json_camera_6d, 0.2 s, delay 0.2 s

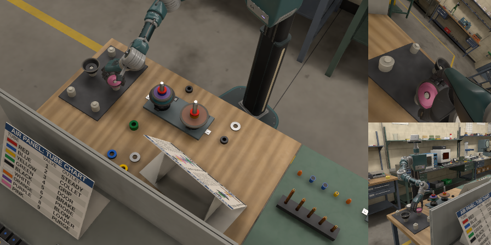R -315 -191 1968, -5 52 85, -91 -37 17, 69, tips 15 6 124, 21 90 126, 4 90 125, -13 86 122, -28 104 102. Base. Camera 2506, 4 -52 -85
{"arm": {"position": [-0.315, -0.191, 1.968], "rotation": [-0.405, 0.771, -0.492, -0.913, -0.369, 0.175], "gripper": 0.069, "thumb": [0.015, 0.006, 0.124], "index": [0.021, 0.090, 0.126], "middle": [0.004, 0.090, 0.125], "ring": [-0.013, 0.086, 0.122], "little": [-0.028, 0.104, 0.102]}, "base": [0.000, 0.000, 0.000]}

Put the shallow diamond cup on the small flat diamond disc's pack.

{"arm": {"position": [-0.315, -0.194, 1.963], "rotation": [-0.405, 0.771, -0.492, -0.913, -0.369, 0.174], "gripper": 0.054, "thumb": [0.016, 0.025, 0.123], "index": [0.020, 0.081, 0.126], "middle": [0.004, 0.084, 0.124], "ring": [-0.013, 0.085, 0.122], "little": [-0.028, 0.104, 0.102]}, "base": [0.000, 0.000, 0.000]}
